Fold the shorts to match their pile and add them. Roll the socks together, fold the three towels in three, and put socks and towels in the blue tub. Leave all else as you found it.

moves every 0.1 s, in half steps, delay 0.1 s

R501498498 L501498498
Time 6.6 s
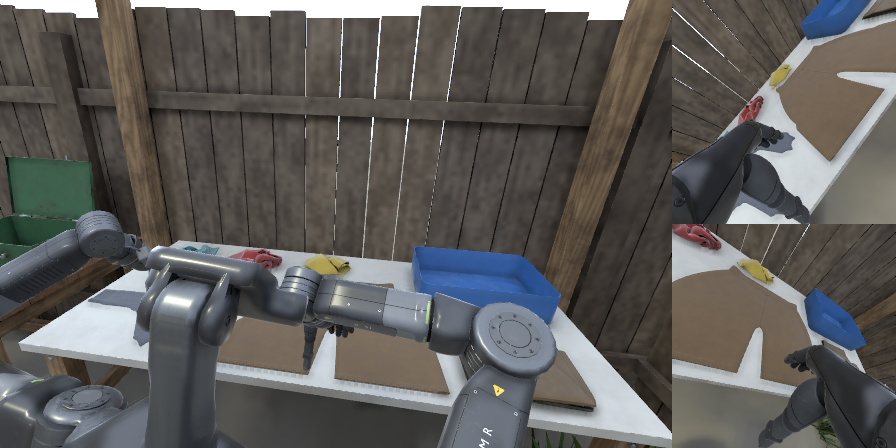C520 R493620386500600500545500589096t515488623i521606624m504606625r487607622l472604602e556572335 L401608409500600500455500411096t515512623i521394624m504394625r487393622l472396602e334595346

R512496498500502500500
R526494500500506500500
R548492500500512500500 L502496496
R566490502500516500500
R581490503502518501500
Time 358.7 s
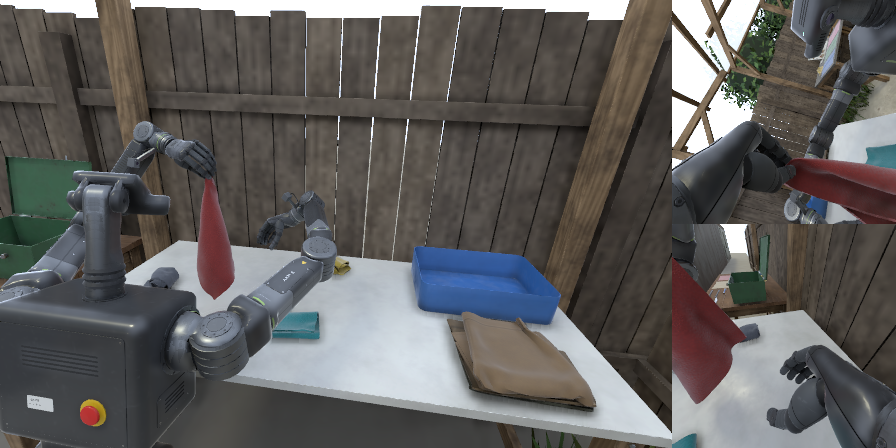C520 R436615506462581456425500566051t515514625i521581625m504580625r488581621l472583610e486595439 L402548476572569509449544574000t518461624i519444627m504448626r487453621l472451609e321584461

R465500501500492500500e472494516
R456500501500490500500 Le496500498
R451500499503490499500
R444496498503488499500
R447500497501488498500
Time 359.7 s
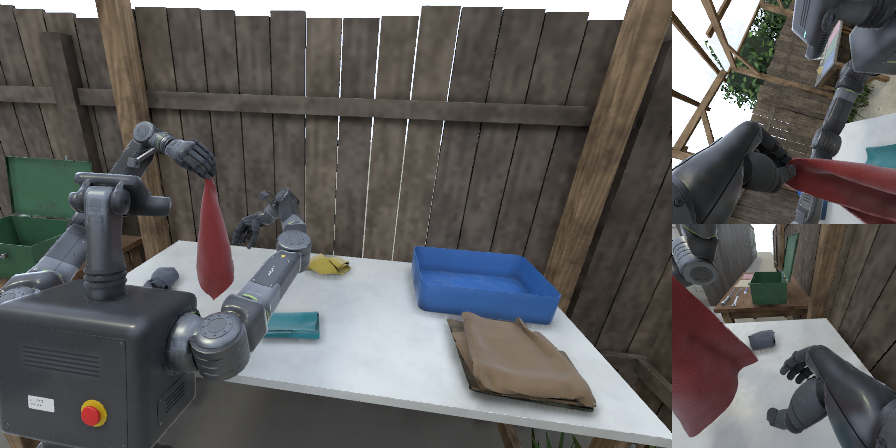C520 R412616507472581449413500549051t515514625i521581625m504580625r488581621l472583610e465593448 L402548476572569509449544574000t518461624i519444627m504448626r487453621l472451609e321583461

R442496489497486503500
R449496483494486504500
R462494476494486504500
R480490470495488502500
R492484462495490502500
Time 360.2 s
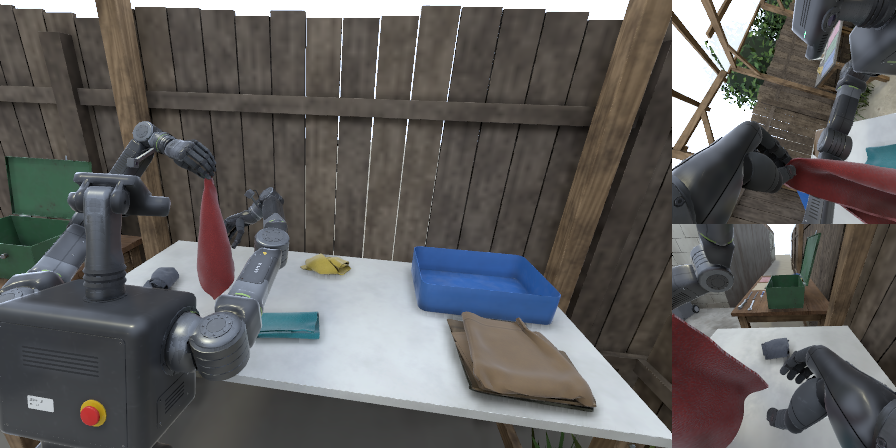C520 R401615503476578443408500539051t515514625i521581625m504580625r488581621l472583610e454594450 L401548476572569509449544574000t518461624i519444627m504448626r487453621l472451609e321583461

R496480457492490503500
R497480460495492502500e528494496
R498484469495494502500
R499488482
hold
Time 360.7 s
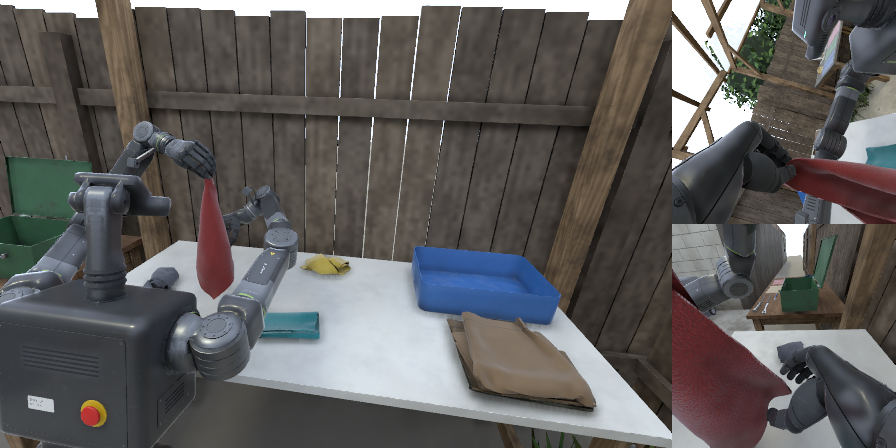C520 R400611495478575438406500533051t515514625i521581625m504580625r488581621l472583610e460593449 L402548476572569509449544574000t518461624i519444627m504448626r487453621l472451609e321583461

hold
hold
hold
hold
hold
hold
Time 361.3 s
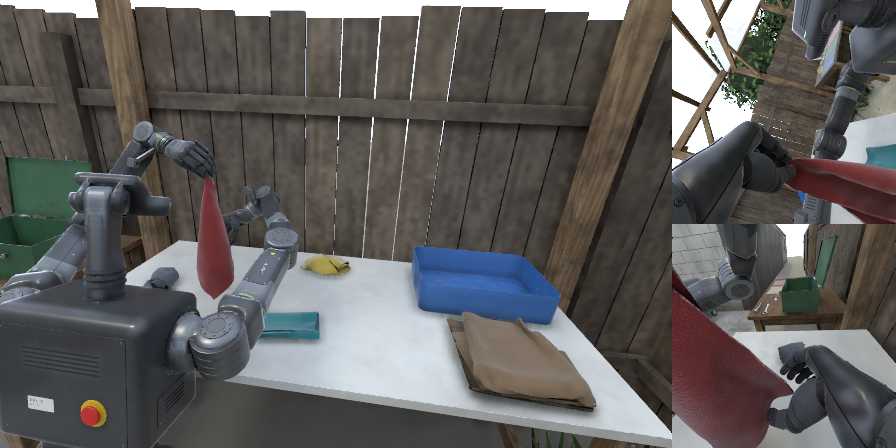C520 R400611495478575438406500533051t515514625i521581625m504580625r488581621l472583610e460593449 L402548476572569509449544574000t518461624i519444627m504448626r487453621l472451609e321583461

hold
hold
hold
hold
hold
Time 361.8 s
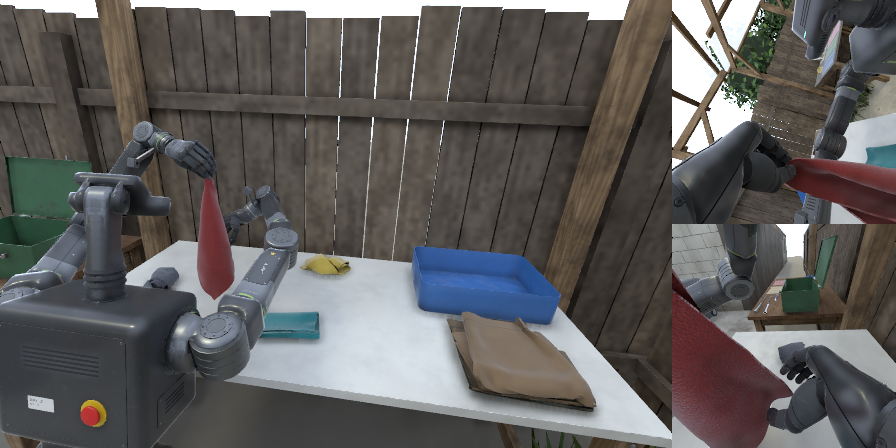C520 R400611495478575438406500533051t515514625i521581625m504580625r488581621l472583610e460593449 L402548476572569509449544574000t518461624i519444627m504448626r487453621l472451609e321583461

hold
hold
hold
hold
hold
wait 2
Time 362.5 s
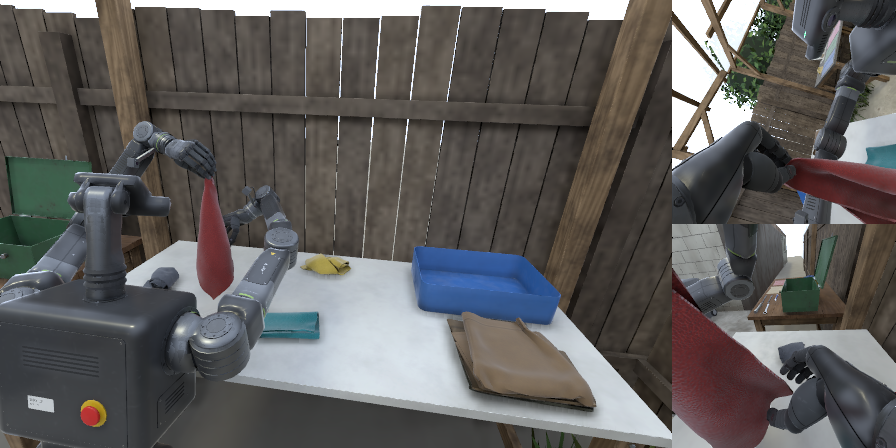C520 R400611495478575438406500533051t515514625i521581625m504580625r488581621l472583610e460593449 L402548476572569509449544574000t518461624i519444627m504448626r487453621l472451609e321583461

hold
hold
hold
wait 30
Rt500504500i500497500m500497500r500497500l500498500
Rt500506500i500495500m500495500r500495500l500497500
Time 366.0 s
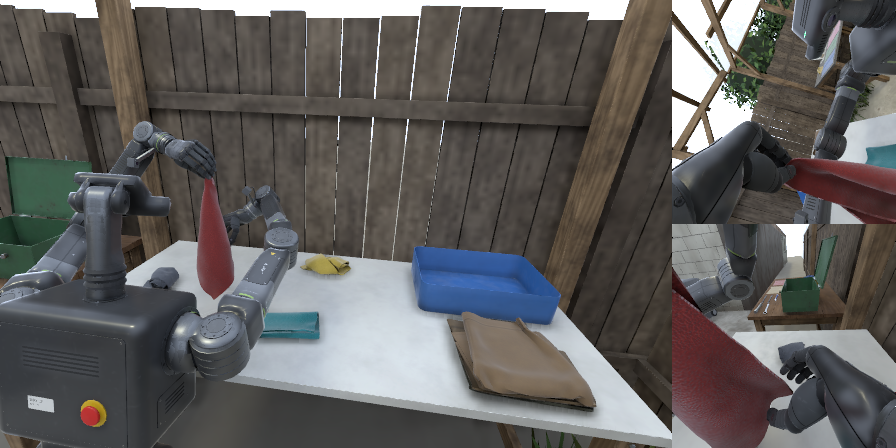C520 R400611495478575438406500533051t515514625i521581625m504580625r488581621l472582610e460593449 L402548476572569509449544574000t518461624i519444627m504448626r487453621l472451609e321583461

Rm500495500l500497500
Rt500505500i500495500m500495500r500495500l500497500
Rt500505500i500495500m500495500r500495500l500497500
Ri500495500m500495500l500497500
Rt500505500i500495500m500495500r500496500l500497500
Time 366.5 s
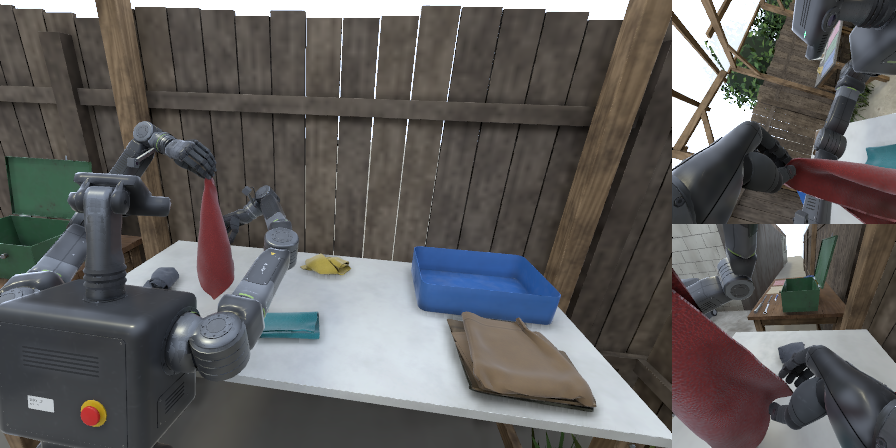C520 R400611495478575438406500533034t515522625i521572625m504571625r488572621l472577610e460593449 L402548476572569509449544574000t518461624i519444627m504448626r487453621l472451609e321583461

Rt500505499i500495500m500495500r500496500l500496500
Rt500506499i500495500m500495500r500496500
Rt500505500i500495500m500495500r500496500l500496500
Ri500495500m500495500r500496500l500496500
Rt500503500i500495500m500495500r500496500l500496500
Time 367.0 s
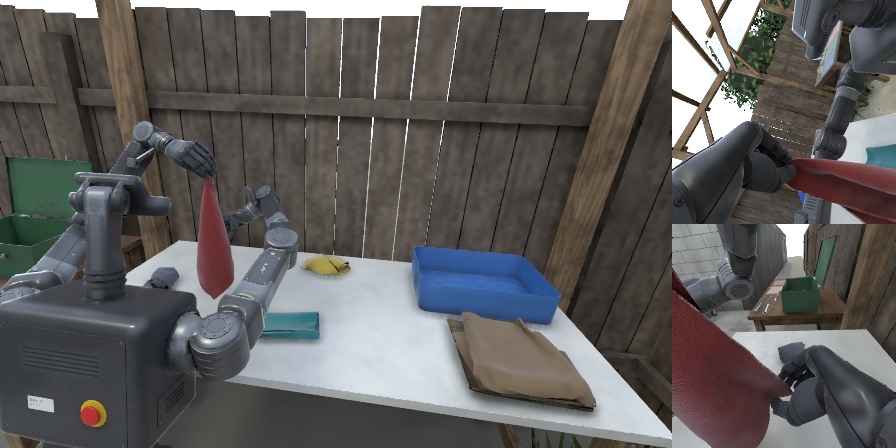C520 R400611495478575438406500533020t515529624i521565625m504564625r488567621l472572610e460593449 L402548476572569509449544574000t518461624i519444627m504448626r487453621l472451609e321583461

Rt500504500i500495500m500495500r500496500l500495500
Rt500505500i500495500m500495500r500496500l500495500
Ri500495500m500495500r500496500l500494500
Rt500504500i500495500m500495500r500496500l500494500
Rt500505500i500495500m500495500r500496500l500494500
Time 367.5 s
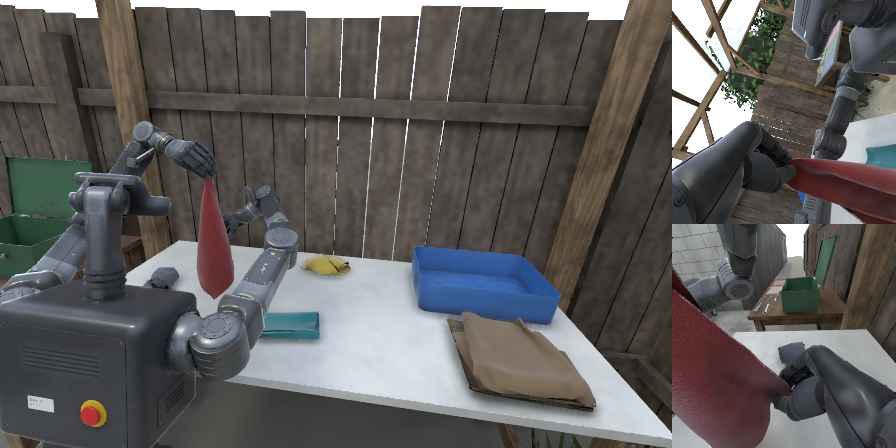C520 R400611495478575438406500533006t515535625i521557626m504556626r488560621l472563610e460593449 L402548476572569509449544574000t518461624i519444627m504448626r487453621l472451609e321583461

Rt500505500i500495500m500495500r500496500l500494500
Rt500505500i500494500m500495500r500496500l501494500
Rt500506500i500494499m500494500r500496500l501494500
Rt500508499i500493498r500496500l500494499
Rt500512496i499493497m500497498r500493500l500493499
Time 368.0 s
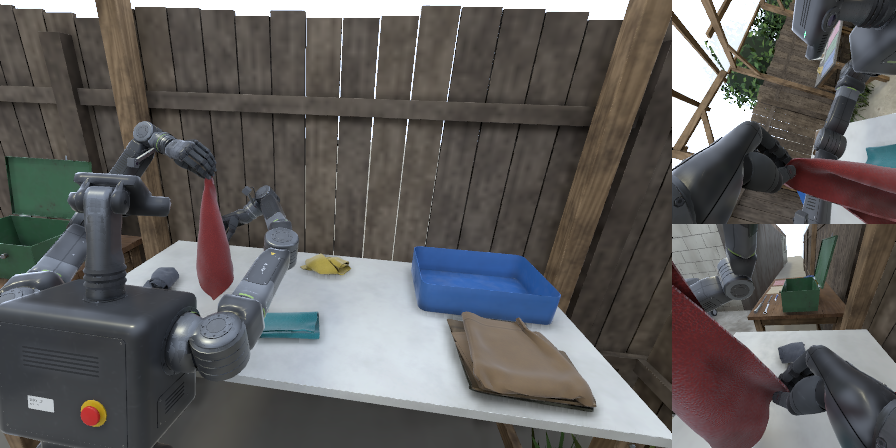C520 R400611495478575438406500533000t515537626i521553626m504550627r488555621l473555610e460593449 L402548476572569509449544574000t518461624i519444627m504448626r487453621l472451609e321583461

Rt502526489i498485494m500493495r500493500
Rt504538481i497478490m501489493
Rt506540478i498476489m501488493
Rt506539479i498477489
hold
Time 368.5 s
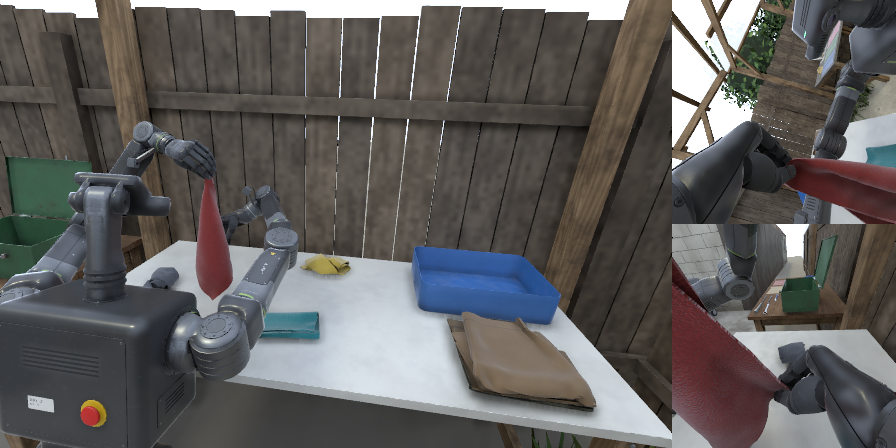C520 R400611495478575438406500533000t514540625i521551626m505550626r488547621l472549609e460593449 L402548476572569509449544574000t518461624i519444627m504448626r487453621l472451609e321583461

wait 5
R513496495503502499500 L496498498497496501500
R526494496503504499500 L492500499497492503500
R541490495503508499500 L489504500494488504500
R550488495503508499500 L487506501493484506500
R556486495504510500500 L481508505491480507500
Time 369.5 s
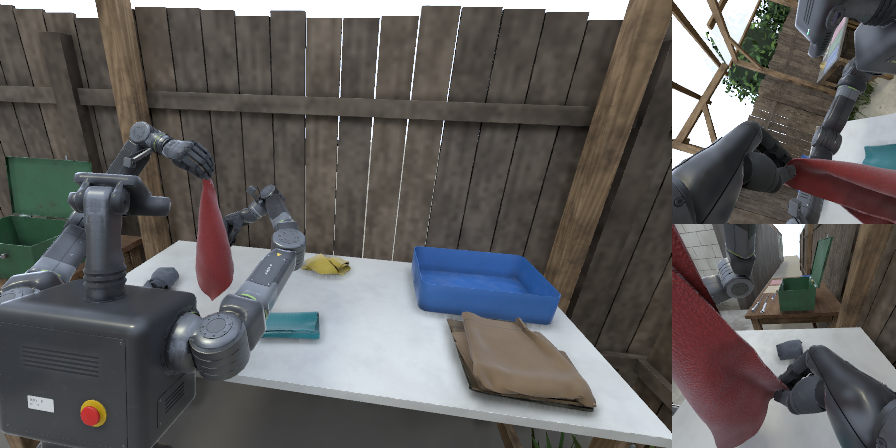C520 R405610495477576440407500536000t514540625i521551626m505550626r488547621l472549609e465593447 L400549477570571511444545569000t518461624i519444627m504448626r487453621l472451609e318584461

R556482495504510500500 L479508504491480507500
R552480494503512499500e544488482 L479510504489480506500
R546478493505510498500 L479510504489480506500
R539474490511508500500 L477512503489480506500
R532472490516504504500 L476514505488480508500
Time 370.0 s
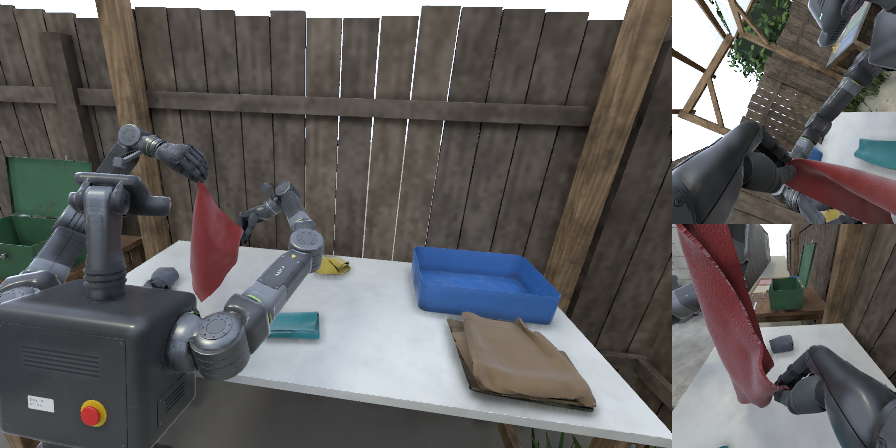C520 R419605494472580446411499545000t514540625i521551626m505550626r488547621l472549609e480590441 L394553479563576516429547552000t517461624i519444627m504448626r487453621l472451609e309585458

R531468489520500508500 L475516507485482509500
R531464489523498507500 L474516506484484508500
R530460486525498508500 L473518508484484508500
R526456485525498508500 L470522509485484509500
R524454484524496510500 L470522509485484509500
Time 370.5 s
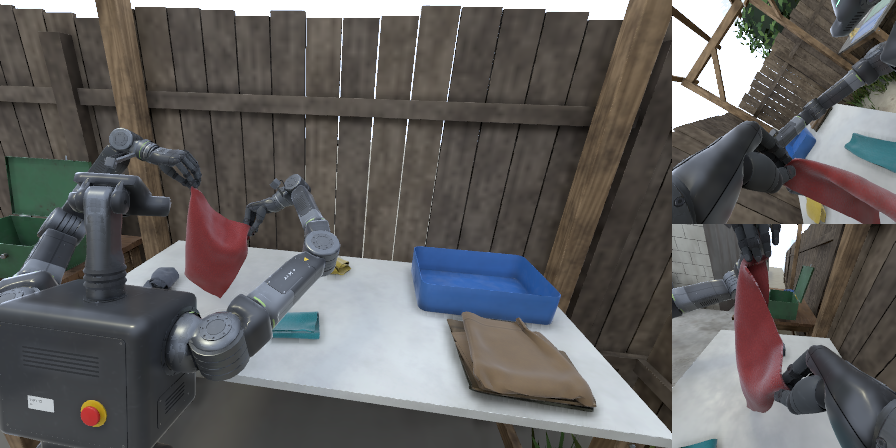C520 R425598492467586461411486543000t514540625i521551626m505550626r488547621l472549609e488589437 L387557481555582515420548536000t517461624i519444627m504448626r487453621l472451609e303587457

R521450485522496509500e524486480 L471524507485484509500e475502487
R520450484523498507500 L471526507483484510500e471502486
R518450484525498508500 L473526508483484510500
R517450481525498508500 L475526509484484508500
R516450483524496510500 L479528509485484509500
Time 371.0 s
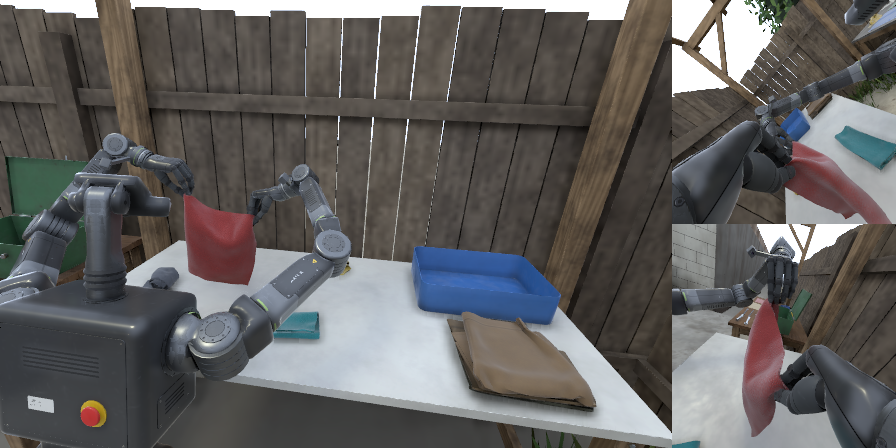C520 R431585489461590480412469536000t514540625i521551626m505550626r488547621l472549609e496586430 L379565484546588509412544516000t517461624i519445627m504448626r487453621l472451609e295588453

R511452485524496510500 L481530509485484509500
R507454483525496508500 L486528507485484509500
R502458484523496507500 L491528507484484508500
R500460485523492507500 L495528507484486508500
R495462485521488507500e500492496 L499530508482486508500
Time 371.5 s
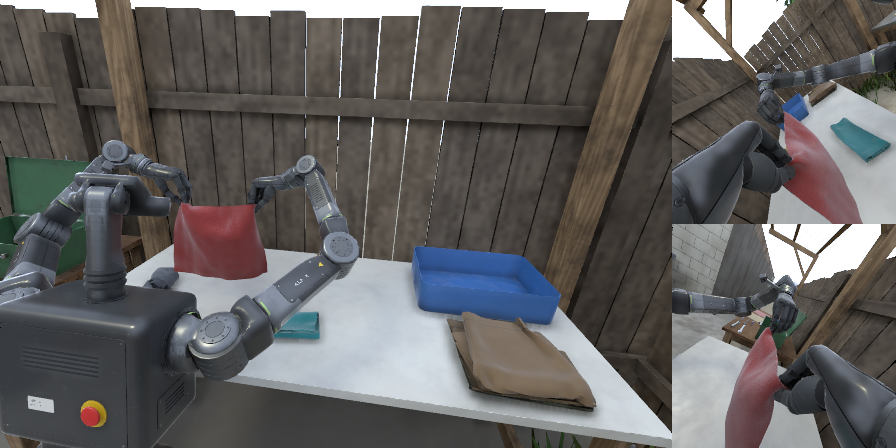C520 R432575487455589496413458526000t514540625i521551626m505550626r488547621l472549609e499586427 L376572486539592503408539499000t516461624i519445627m504448626r487453621l472451609e292590452

R491462485521486507500 L501530509482488508500
R486462486519486506500 L501532509480488507500
R482462486519486506500 L501530507480488507500
R478464484519486506500 L501532507480488507500e498506499
R474464485521486507500 L501532507480490507500e500504500
